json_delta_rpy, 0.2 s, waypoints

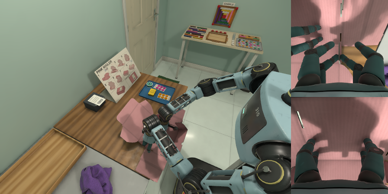R 449 -28 774, 0 0 -100, 3 100 0, 112, tips 18 -66 131, 19 66 131, -19 66 131, -19 -66 131. L 481 106 837, 1 0 -100, 3 100 0, 48, tips 18 44 131, 19 -20 131, -19 -7 129, -19 8 130. Base. Camera 343 461 1636, 29 -62 -72, -90 -43 0

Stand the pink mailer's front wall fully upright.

{"right": {"position": {"x": -0.9, "y": -2.9, "z": -9.9}, "rotation": {"roll": -1.3, "pitch": 0.3, "yaw": 0.2}, "grip": 0.90, "thumb": {"thumb_x": 0.2, "thumb_y": 2.9, "thumb_z": 1.2}, "index": {"index_x": 0.0, "index_y": -7.7, "index_z": 2.8}, "middle": {"middle_x": 0.0, "middle_y": -5.8, "middle_z": 2.7}, "ring": {"ring_x": 0.0, "ring_y": 1.4, "ring_z": 1.0}}, "left": {"position": {"x": -42.6, "y": -3.7, "z": -20.0}, "rotation": {"roll": 0.0, "pitch": 0.6, "yaw": 0.4}, "grip": 0.42, "thumb": {"thumb_x": 0.0, "thumb_y": -0.4, "thumb_z": 0.7}, "index": {"index_x": 0.0, "index_y": 0.1, "index_z": 0.0}, "middle": {"middle_x": 0.0, "middle_y": 11.8, "middle_z": -5.4}, "ring": {"ring_x": 0.0, "ring_y": -12.0, "ring_z": -6.3}}, "base": {"forward": -0.1, "left": 0.1, "turn_left": 0.0}}
